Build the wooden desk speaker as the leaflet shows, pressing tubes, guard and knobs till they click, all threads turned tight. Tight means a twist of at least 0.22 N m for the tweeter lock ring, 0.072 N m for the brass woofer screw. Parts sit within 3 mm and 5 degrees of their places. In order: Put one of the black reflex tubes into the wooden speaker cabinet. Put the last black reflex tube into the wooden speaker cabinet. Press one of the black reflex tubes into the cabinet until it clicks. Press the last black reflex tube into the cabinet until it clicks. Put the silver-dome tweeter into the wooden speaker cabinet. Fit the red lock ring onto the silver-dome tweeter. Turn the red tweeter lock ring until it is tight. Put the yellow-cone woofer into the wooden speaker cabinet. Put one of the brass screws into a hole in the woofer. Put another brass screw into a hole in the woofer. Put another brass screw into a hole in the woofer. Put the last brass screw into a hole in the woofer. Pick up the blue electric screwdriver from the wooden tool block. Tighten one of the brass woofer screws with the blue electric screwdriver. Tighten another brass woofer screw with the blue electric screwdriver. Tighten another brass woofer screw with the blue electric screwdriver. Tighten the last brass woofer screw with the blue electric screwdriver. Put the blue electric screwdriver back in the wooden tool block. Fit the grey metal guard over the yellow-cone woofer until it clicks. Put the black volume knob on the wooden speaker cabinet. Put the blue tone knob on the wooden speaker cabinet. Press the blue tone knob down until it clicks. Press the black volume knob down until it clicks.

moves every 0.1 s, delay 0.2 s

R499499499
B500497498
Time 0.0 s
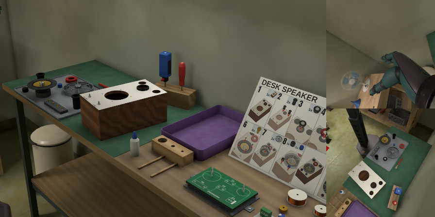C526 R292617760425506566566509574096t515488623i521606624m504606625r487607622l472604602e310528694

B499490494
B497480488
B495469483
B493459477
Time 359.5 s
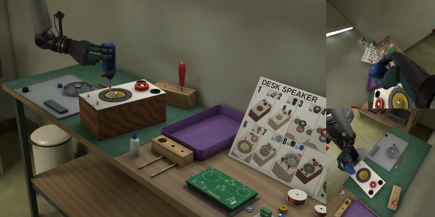C526 R450628628593520530530503405036t514522624i524572626m507573626r491541558l480539554e384533637

hold
hold
hold
hold
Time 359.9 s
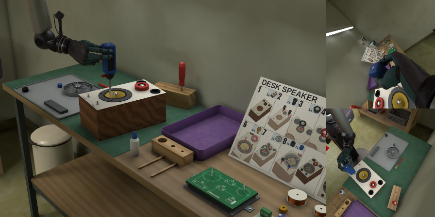C526 R450628628593520531531504405036t514523623i524573626m507574626r491541558l480539554e384532637

hold
hold
R499502498
R499500498500502500500
R499500497500498500500
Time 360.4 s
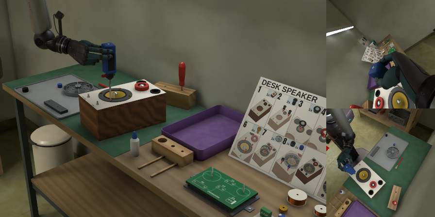C526 R450628628593521531531504405036t514523623i525573626m507574627r491541558l480539554e384532637

R500500497500493500500
R500500496500491501500
R500499497500491501500
R500492498500494500500
R501484502500496500500
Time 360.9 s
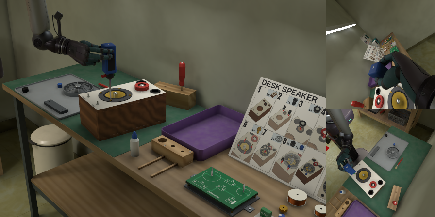C526 R450627628590521538538504408036t514522623i524572626m506574626r491541558l480539554e385532635

R509473511500495499500
R518468523500493500500
R528473536500491500500
R535482544500490500500
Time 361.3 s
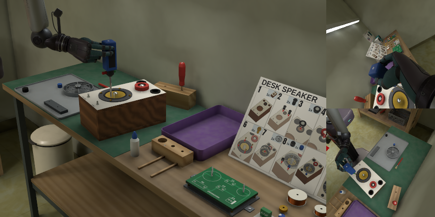C526 R451623629587521544544504410036t513522624i524572626m506573626r491541558l480539554e381528632

R538491549500489500500
R540496551500489500500
R539499551501489500500
R539501550500489500500
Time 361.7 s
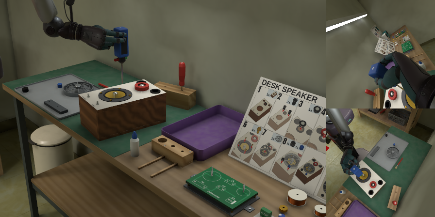C526 R462616644581521554555504416036t513522624i524572626m506573626r491541558l480539554e377525630

R539501550500490500500
R539501550500490499500
R539501551501489500500
R539502550500489500500
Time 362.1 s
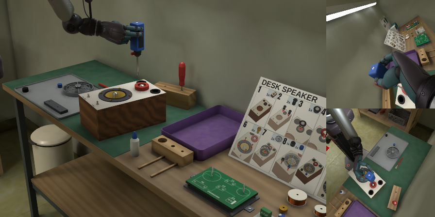C526 R476616663574521564565504424036t513522624i524572626m506573626r491541558l480539554e382530634

R539505549500489500500
R539510548500489500500
R537520546500489500500
R533529542500490500500
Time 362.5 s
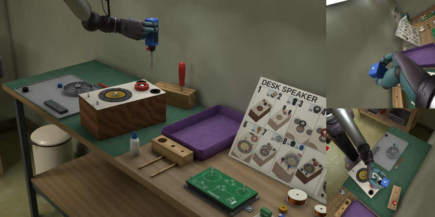C526 R490617681565521573574504433036t513522624i524572626m506573626r491541558l480539554e389537638

R524540530500491500500
R515546518501492500500
R506543506e520538506
R501534500
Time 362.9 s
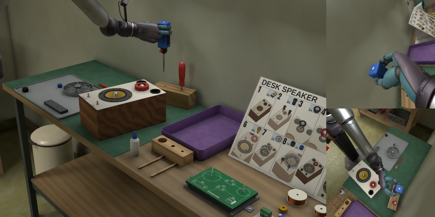C526 R502627697555521581582503443036t513522624i524572626m506573626r491541558l480539554e399551642

R499519499
hold
hold
hold
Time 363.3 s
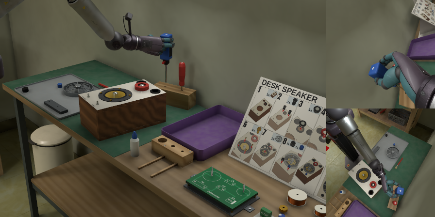C526 R503639699551521583585504447036t513522624i524572626m506573626r491541558l480539554e405562644

hold
hold
hold
hold
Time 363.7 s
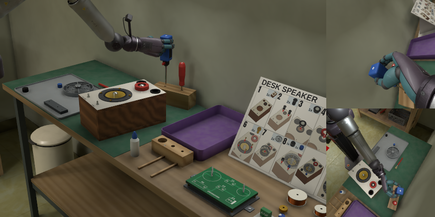C526 R503640699551521583585504447036t513522624i524572626m506573626r491541558l480539554e405562644

hold
R498498499
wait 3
R498503501
R496506502
R496507502
R498505501
R499504500
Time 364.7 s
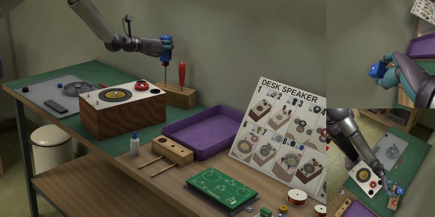C526 R503641699551521583585504447036t513522624i524572626m506573626r491541558l480539554e405563644

R499505499
R499506499
R499506499
hold
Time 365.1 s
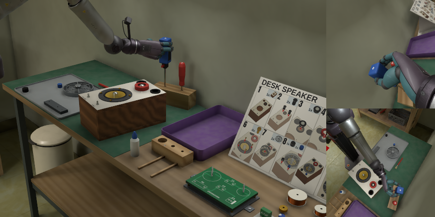C526 R502643700551521583585504447036t513522624i524572626m506573626r491541558l480539554e406565645

hold
hold
hold
hold
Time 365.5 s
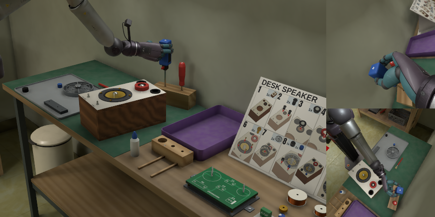C526 R502645700551521583585504447036t513522624i524572626m506573626r491541558l480539554e406566645

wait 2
R499508499
R499518499
R499526499
R499527499
R499525499
R499521499
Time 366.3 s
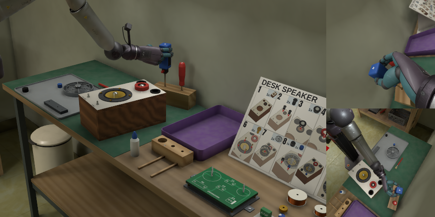C526 R502649700551521583585504447036t513522624i524572626m506573626r491541558l480539554e407570646

R499512499
hold
hold
hold
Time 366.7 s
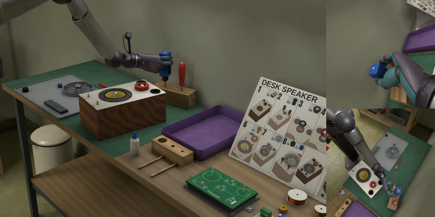C526 R502659700551521583585504447036t513522624i524572626m506573626r491541558l480539554e409577646

R499499499t502518496i499490498m500490497l500499500
Rt501500500i500499500m500499500l500500501
Rt500498500i500502500m500502500l500501500
Rt500497500i500505500m500504500l500501500
Rt501491500i500511500m500510500r500500502l500500501
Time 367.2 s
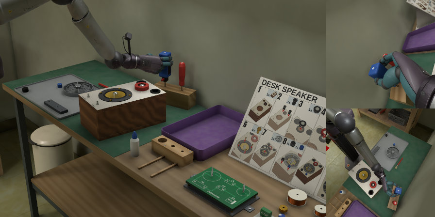C526 R502659700551521583585504447037t513520624i524572626m506573626r491541558l480538554e409578646

Rt502485500i500516499m500516499r500498503
Rt502488500i500511499m500510499r500499506l500500502
Rt501494500l500500502
hold
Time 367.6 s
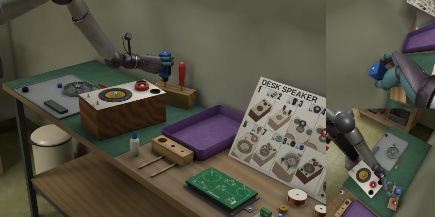C526 R502659700551521583585504447050t513514624i524580626m506580626r491541559l479539555e409578646

Rt500501500r499500502l500500502
R495498493i500499500
R488495482r500500502l500500502
R485490475r500501501
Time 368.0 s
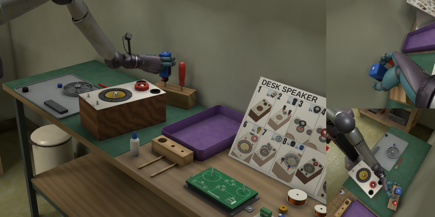C526 R502659700551521583585504447067t515505624i524588625m506588625r490540564l479539557e409578646

R485486476
R490487484
R494491492
R498497497
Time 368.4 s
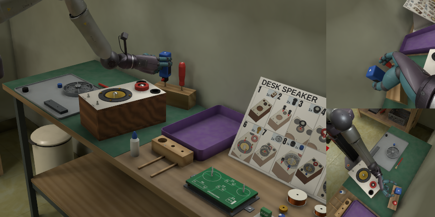C526 R498657693551521583585504447066t515506624i524587625m506588625r490540566l478539559e409572643

hold
hold
hold
hold
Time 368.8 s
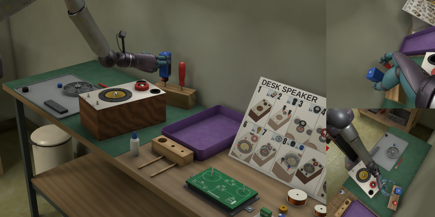C526 R497655692551521583585504447066t515506624i524587625m506588625r490540566l478539559e409569642

Rt500498501i499503501m500494499
Rt500492501i496509501m499475490
Rt500486500i493515500m499462472
Rt500485499i493514498m500464458
Rt501489498i495509498m501480462
hold
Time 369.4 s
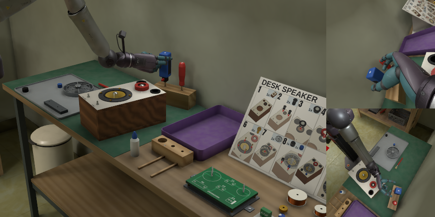C526 R497655692551521583585504447067t514496625i519600626m505556606r490540566l478539559e409569642

hold
Rm500500496
R497500500499500500500t500505501i500495501m500500498
R485504504497500501500t500512501i500488501
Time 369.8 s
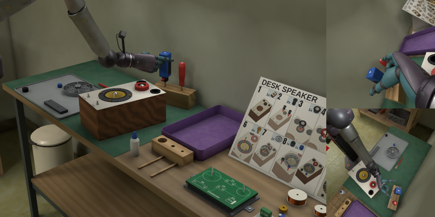C526 R497655692551521583585504447071t515488623i515604624m506543576r490540566l478539559e409569642

R470508509495500503500t500513501i500488501
R454513514492500504500t500513500i500492499e483489522
R444517517490500505500t500512500i500492499e479488527
R439519518489501506500t500513500i500489500
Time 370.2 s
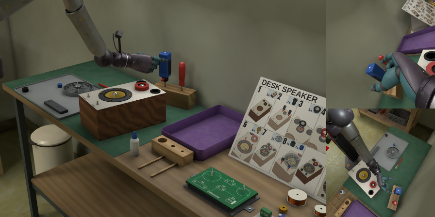C526 R491657693551525582585504447053t516500624i515591626m506543575r490540566l478539559e407568644

R438520519489501507500t500505500i500497500
R438519519489501507500t500515499i500486499m500500498r500500498l501501499
R438520519489500506500t500503500i500496500m501500500r500500501l500501500
R438520518489500506500t500499500i500499500m501500500r500500501
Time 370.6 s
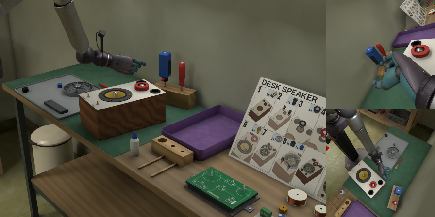C526 R470664700549539578584503446037t516512624i515583626m506543574r490540566l478539559e400564653

R438520519489500506500t500497500i500502500m500500501r500500501l500500501
R439519519489501507500
R439520519489501507500
R439520519490501507500
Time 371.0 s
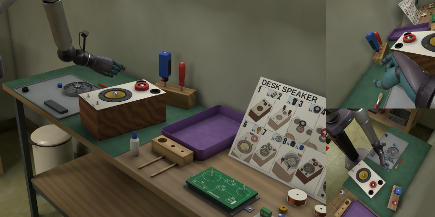C526 R448672706546553571584501445032t515514624i515579625m507543574r490540566l478539559e391562663

R439520519489500507500
R439520519489500507500
R439520519489500506500
R442520517490501506500
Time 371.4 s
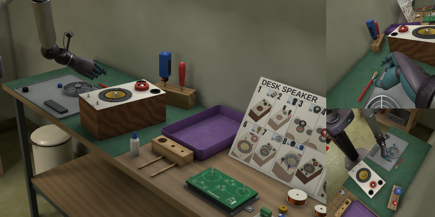C526 R426680713541566563583501444031t515515624i515578625m506543574r490540566l479539560e381563671

R446518516491501506500
R456514513492500505500
R467510510494500504500
R482506505
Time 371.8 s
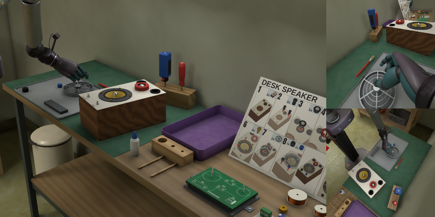C526 R406687719537576554582500443031t515515624i515578625m506543574r490540566l479539560e373567678

hold
hold
hold
hold
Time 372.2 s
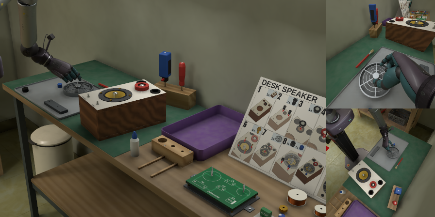C526 R399690721535579551582500443031t515515624i515578625m506543574r490540566l479539560e369569680

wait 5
R501499498
hold
hold
hold
R502507501
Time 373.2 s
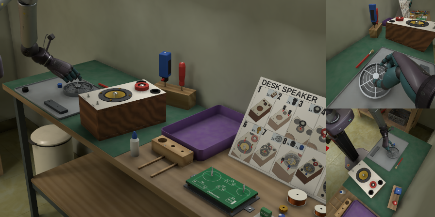C526 R399689721535579551582500443031t515515624i515578625m506543574r490540566l479539560e370569680

R503516503
R505522505
R505521505
R504518504
R502515503
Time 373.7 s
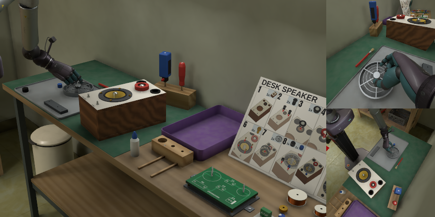C526 R400694722535579551582500443031t515515624i515578625m506543574r490540566l479539560e370573682

R501509501
hold
R500500499
hold
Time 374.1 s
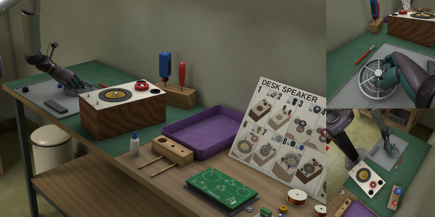C526 R402700724535579551582500443031t515515624i515578625m506543574r490540566l479539560e370579683

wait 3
Rt500505500i500495500
hold
hold
Rt500504500i500496500
Ri500496500
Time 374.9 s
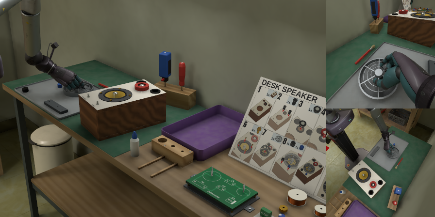C526 R402700724535579551582500443028t516517624i515576625m506543574r490540566l479539560e370579683

Rt500503500i500496500
Ri500497500
Rt500509498i501491498m500500497r500500497l500500498
Rt501516497i502485497l501500497
Rt501517496i502484496m500500497r500500497
R500493499m500500497r500500497l501501497
R500483499500501500500m500500497r500500497
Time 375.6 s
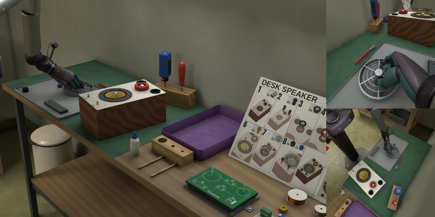C526 R402700724535579551582500443023t516520624i516572625m506543572r490540564l478539558e370579683

R502468496500503500500m500500497r500500497l500500498
R505454490500507500500m500500497r500500497l500500498
R510447481500510500500
R516448472500512500500m500500497r500501497l500501498
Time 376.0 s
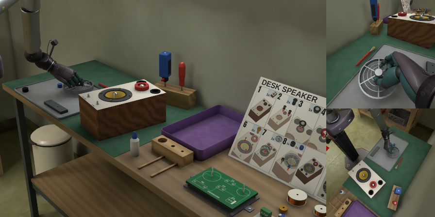C526 R402695724535579550582500443023t516520624i516573626m506544569r490540561l479540555e370575682

R521454463500512500500
R526461457500512500500m500500497l500501498
R528468452500513500500m500501498r500501498
R530475449500513500500
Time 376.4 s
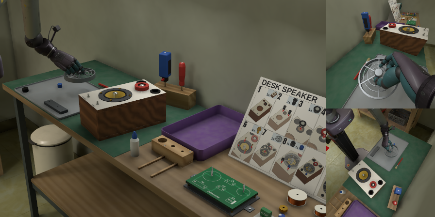C526 R407678716541579546574500432023t516520624i516573626m506544565r490541558l478541553e373559674

R531479447500513500500
R532483446500512500500m500501499r499502499
R532485446500512500500
R532486446500512499500
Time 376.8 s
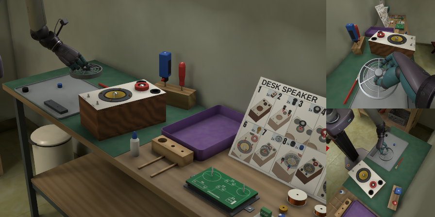C526 R418668698548579539563500422023t516520624i516573626m506544563r490542556l478541551e377549664

R532486446500512499500
R532486446500512500500
R532486445500513500500
R532487445499513500500
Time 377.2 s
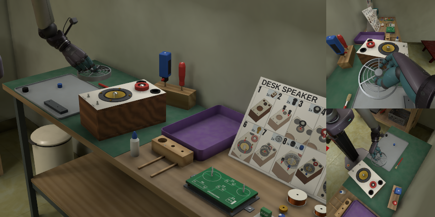C526 R429663680553579531551500414023t516520624i516573626m506545562r490543556l478541551e381543655

R532488445499513500500
R532491446500512500500
R530498448500512500500
R528509453500511500500
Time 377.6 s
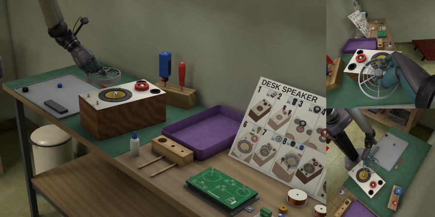C526 R441659660557579522537500407023t516520624i516573626m506545562r490543556l478541551e385538646

R521518464500510500500
R513523478500507500500
R505519490
hold
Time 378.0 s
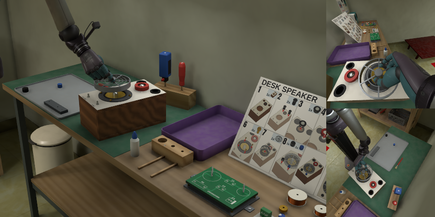C526 R451659645559579515525500403023t516520624i516573626m506545562r490543556l478541551e391540641

R499503498
R499500499
hold
hold
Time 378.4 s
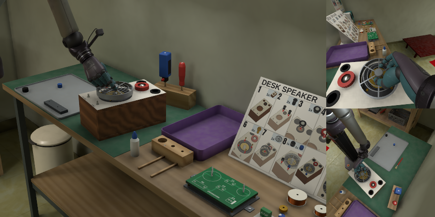C526 R453666641560579513521500402023t516520624i516573626m506545562r490543556l478541551e394544642

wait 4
R499499500
hold
hold
R499502500
R499504501
R499504500
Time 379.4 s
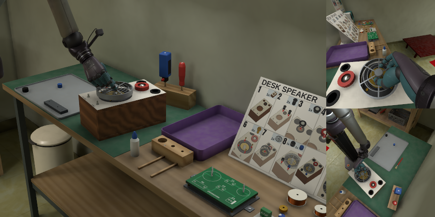C526 R453666641560579513521500402023t516520624i516573626m506545562r490543556l478541551e394544642

R500503500
R500503499
R500505499
R499504499
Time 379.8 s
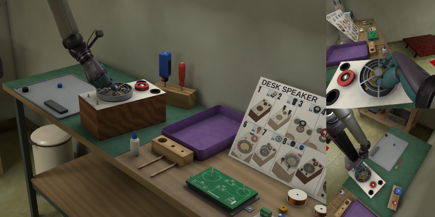C526 R453667642560579512521500402023t516520624i516573626m506545562r490543556l478541551e394545643

hold
hold
hold
hold
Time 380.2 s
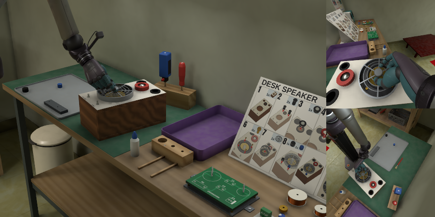C526 R453668642560579513521500402023t516521624i516573626m506545562r490543556l478541551e395546643

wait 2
R500506499
R501511500
R502516500
R503518500
R504518500
R504516501
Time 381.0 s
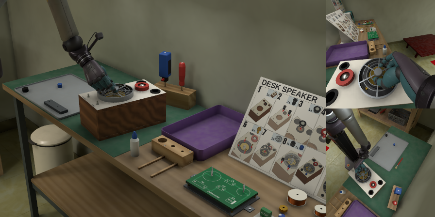C526 R453669642561578512521499402023t517521624i517573625m506545562r490543556l478541551e396547644

R503509501
R502502501
R501497501
R500494500
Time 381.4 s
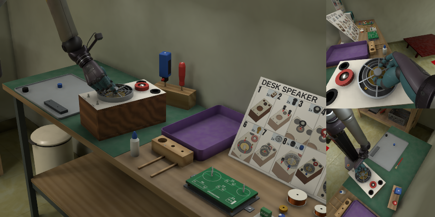C526 R453669641561578513521499402024t518520624i517572625m506545562r490543556l478541551e396548644

R499494500
hold
R498495499
hold
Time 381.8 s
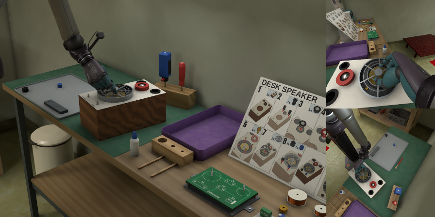C526 R453669642560579512521500402023t515521624i515573625m506545562r490543556l478541551e395547643

hold
Rt501512497i501488497l500501500
Rt499504500i500497500m500500501r500500501
Rm500499502r500499502l501500501
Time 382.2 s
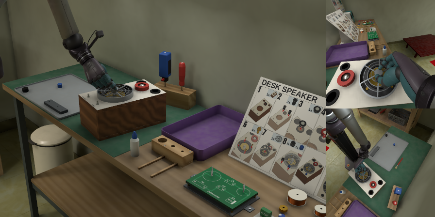C526 R453667642560579513521500402007t517532622i517562623m506545562r490543556l478541551e395545643

Rt499503500i500496499
Rt499507499i500492498l501499501
Rt499508498i500491498
R499500499i501491498
R496488501500499500500t499502499i500497499m500500502r500500502l501500501
R490476505500498500500t499491501i500508501m500499505r500499505l501499504
R475473515500495500500t499483502i499516501m500499508r500499504l501497504
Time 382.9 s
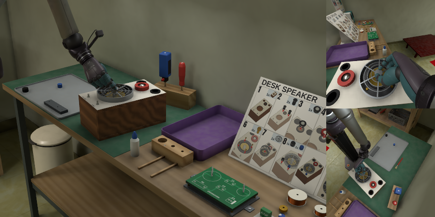C526 R453667642560579513521500402005t517533623i516562624m506544564r490542558l479541552e394545643

R460481524500494500500t499482502i499517502m500500507r500497504l500499505
R450495532500492500500m500500505r500499505l500499504
R448505535500492500500r500499503
R447512535500492501500
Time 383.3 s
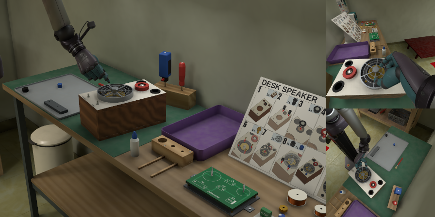C526 R444659648560579516526500404027t515518624i515576626m506543572r490540563l479539557e388538642

R447516534500492501500r500500501
R447517533500492500500
R447517533500492500500
R447517533500492500500
